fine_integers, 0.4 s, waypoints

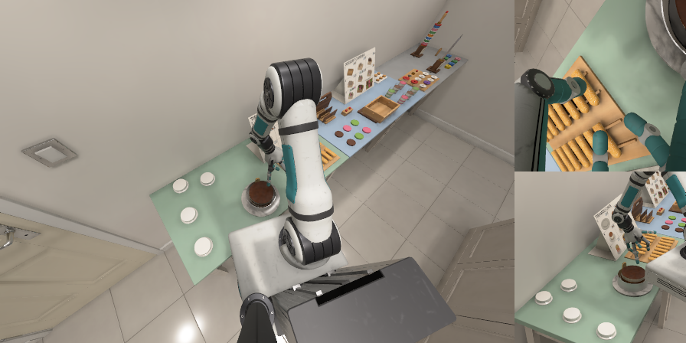R 444 -124 130, -31 -45 -84, 92 9 -39, 56, tips 0 -36 147, 113 -37 129, 21 29 147, -21 29 147, -113 -36 129. Base. Camera 9 166 888, 51 -17 -84, -31 -95 0
44442,-12404,13037,18957,22872,-8791,5567,0,-3608,14667,11283,-3664,12910,2073,2873,14666,-2110,2915,14672,-11303,-3642,12908,0,0,0

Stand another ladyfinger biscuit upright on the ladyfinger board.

44596,-22083,8077,19484,27297,-10124,5590,0,-3641,14661,11320,-3723,12873,2074,2887,14661,-2163,2889,14666,-11230,-3653,12906,0,6,-1
